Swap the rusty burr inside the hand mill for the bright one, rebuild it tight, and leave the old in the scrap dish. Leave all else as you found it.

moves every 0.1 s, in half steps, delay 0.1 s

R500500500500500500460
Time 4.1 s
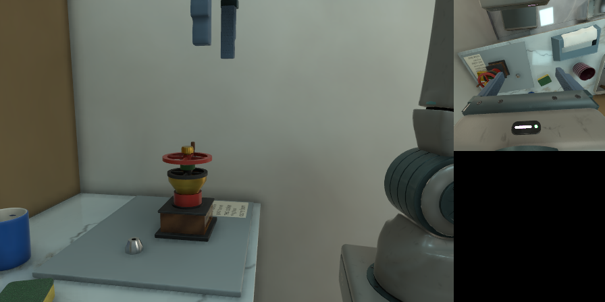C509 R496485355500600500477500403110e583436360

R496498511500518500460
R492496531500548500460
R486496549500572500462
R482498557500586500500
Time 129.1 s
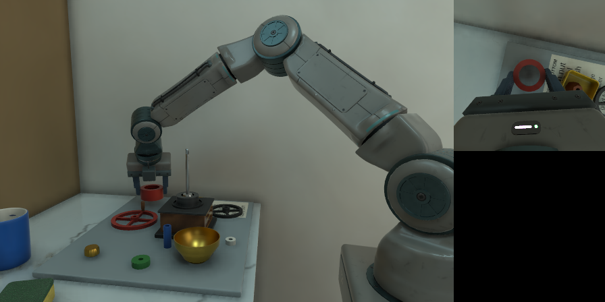C509 R445561459490587549598500519063e528470414

R500366500e535460483
R504368499e532462479
R508372488e532460473
R521382472
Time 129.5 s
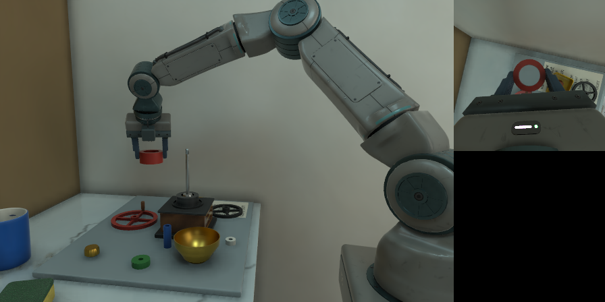C509 R446534458490587549598500519063e535462410

R543412443
R565446416
R578476400
R582492396
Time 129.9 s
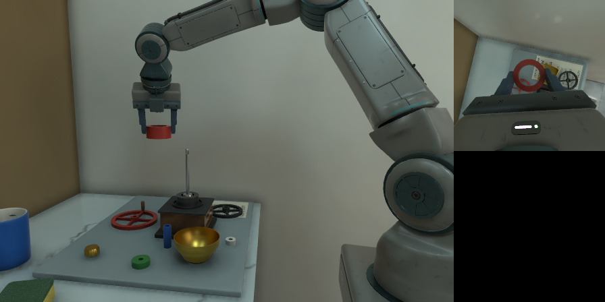C509 R456521446490586550598500519063e544452401

R582500396
R578502400
R562502419
R543502443
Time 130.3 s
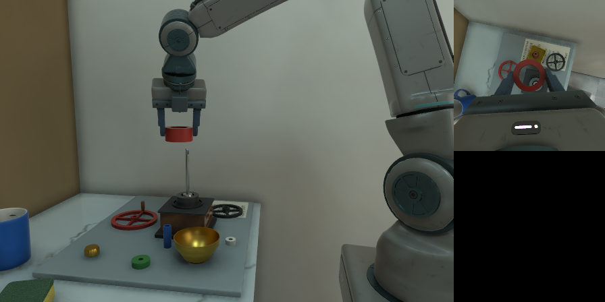C509 R474520423490586550598500519063e560439379

R522502471
R508502491
hold
hold
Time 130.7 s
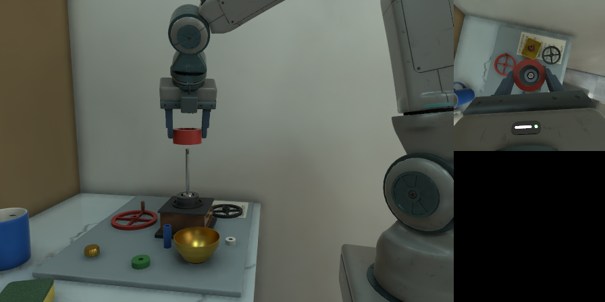C509 R477521420491587549598500519063e562438375

R500520500
R500544500
R500568500
R500580500
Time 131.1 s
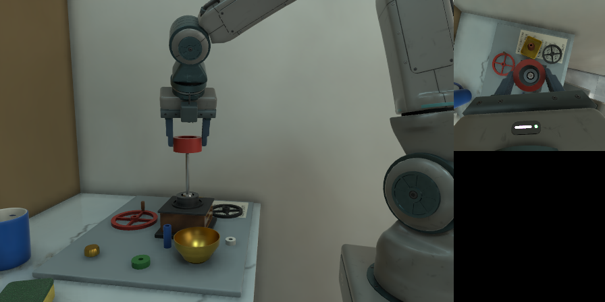C509 R477529420491587549598500519063e560439378

R500588500e469518547
R498586501
R498574501
R502558499
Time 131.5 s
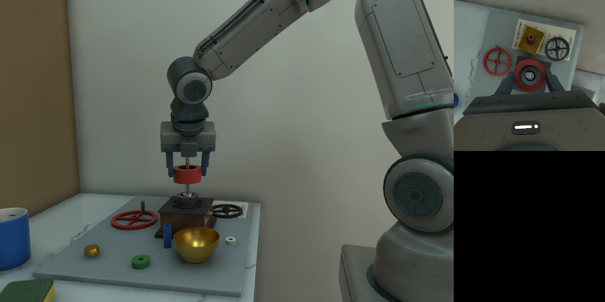C509 R476546420491587549598500519063e553443387

R500540497
R502526499
R500512500
R500504500
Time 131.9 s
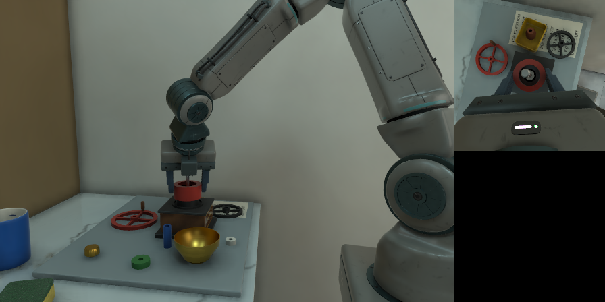C509 R477553420491587549598500519063e549445390

hold
hold
R500508500
R501516502
R501520502
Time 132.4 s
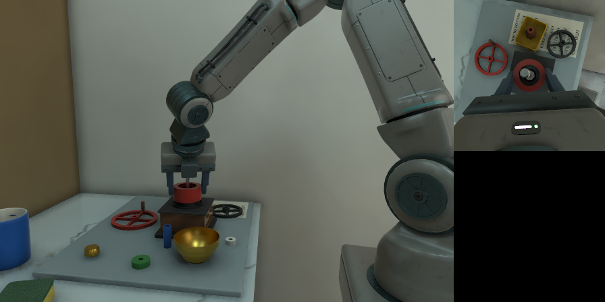C509 R477554420491587549598500519063e548446390

R500516500
R500510500
R500504500
hold
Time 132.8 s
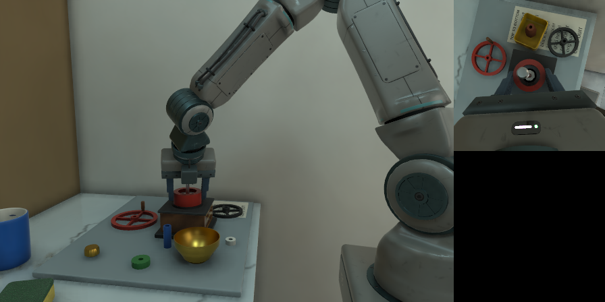C509 R477556420491587549598500519063e547446391

hold
R500504500500498500514
hold
R501502502500500500500
hold
R500484500
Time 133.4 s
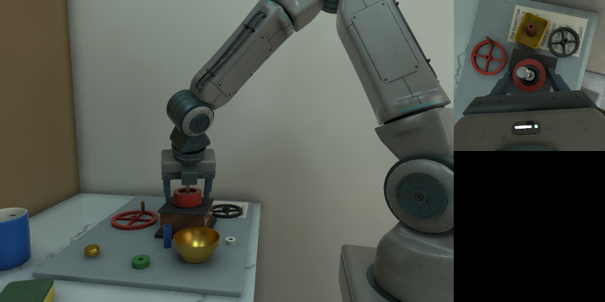C509 R477557420490587549598500519077e547446391

R500462500
R500430500
R502402499
R500384500
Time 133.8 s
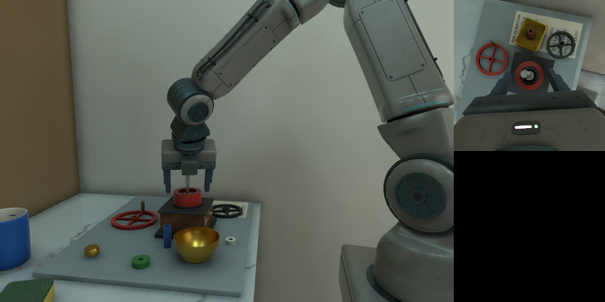C509 R477547420490587549598500519077e554442385

R502382499
R504400489500500500527
R507430471
R515466443
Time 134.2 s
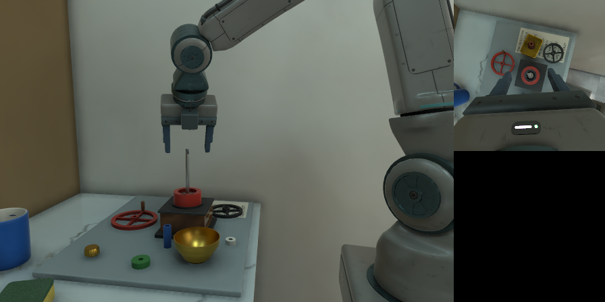C509 R477525418490586549598500519095e563438373

R521500414
R526530397
R527556399
R521578414
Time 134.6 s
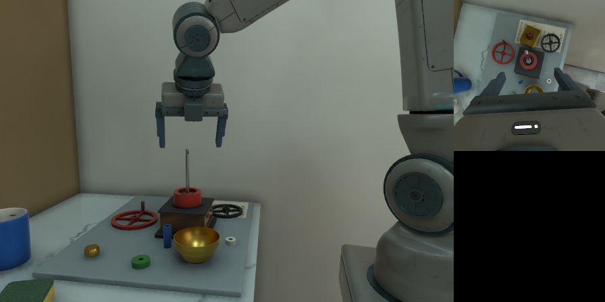C509 R482526401490586550598500519104e566437365

R517596433e461508541
R512610453
R508614472
R503602482
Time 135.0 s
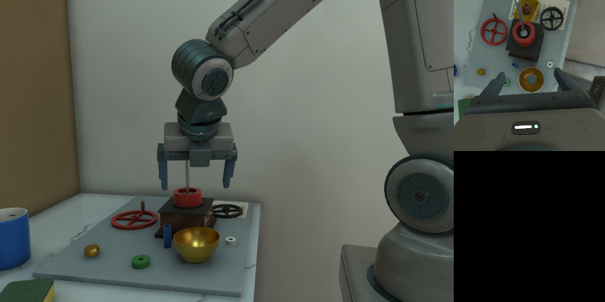C509 R485543389490586550598500519104e559438372

R499578490
R502548496
R503520500
hold
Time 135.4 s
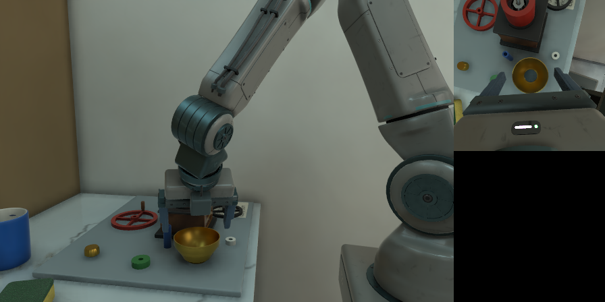C509 R486561386490586549598500519104e545444381

hold
hold
hold
R498520501
R497536500
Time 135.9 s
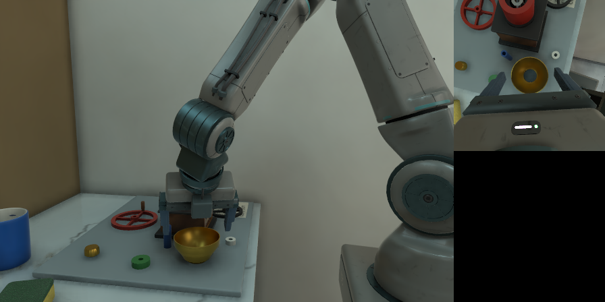C509 R486561386490586549598500519104e544445382

R497536500
R500518500
R503506500
R500502500
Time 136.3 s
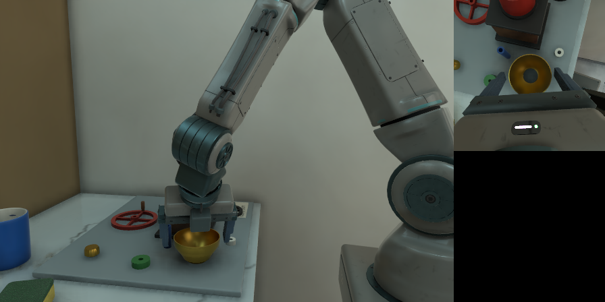C509 R486567386490586549598500519104e539447384

hold
R500500500500500500460
R500500500500500500460
R500500500500500500460
